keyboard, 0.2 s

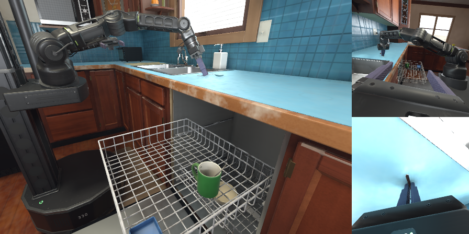R 158 105 875, 46 88 -13, 29 0 96, 6. L -406 -46 1133, 54 17 -82, -84 14 -52, 110. Camera 1031, 0 38 92, 100 1 0

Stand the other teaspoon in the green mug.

R> r3 s1 i1 e1 x6
